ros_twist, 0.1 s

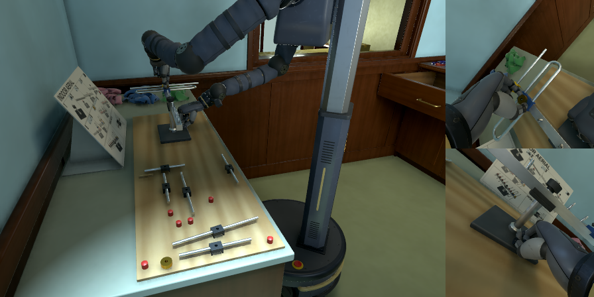R 474 166 791, 26 24 -94, 72 60 35, 0, tips 34 67 99, 20 42 63, 5 40 64, -10 37 58, -22 37 54. L 590 88 952, 0 1 -100, -38 92 1, 8, tips 16 -31 124, 15 -64 125, 7 -44 64, -9 -41 57, -21 -41 52. Base. Camera -166 1140 1298, 37 -80 -46, -91 -42 -1

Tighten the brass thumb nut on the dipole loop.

right_twist: {linear: {x: 0.000, y: 0.000, z: 0.000}, angular: {x: 0.00, y: 0.00, z: 0.00}}
right_gripper: {position: 0.000}
right_thumb: {thumb_x: 0.000, thumb_y: 0.000, thumb_z: 0.000}
right_index: {index_x: 0.000, index_y: 0.000, index_z: 0.000}
right_middle: {middle_x: 0.000, middle_y: 0.000, middle_z: 0.000}
right_ring: {ring_x: 0.000, ring_y: 0.000, ring_z: 0.000}
right_little: {little_x: 0.000, little_y: 0.000, little_z: 0.000}
left_twist: {linear: {x: -0.007, y: -0.004, z: -0.001}, angular: {x: -0.03, y: 0.02, z: -0.56}}
left_gripper: {position: 0.000}
left_thumb: {thumb_x: 0.000, thumb_y: 0.060, thumb_z: 0.020}
left_index: {index_x: -0.010, index_y: -0.070, index_z: 0.030}
left_middle: {middle_x: 0.000, middle_y: 0.000, middle_z: 0.000}
left_ring: {ring_x: 0.000, ring_y: 0.000, ring_z: 0.000}
left_little: {little_x: 0.000, little_y: 0.000, little_z: 0.000}
cmd_vel: {linear: {x: 0.000, y: 0.000}, angular: {z: 0.00}}
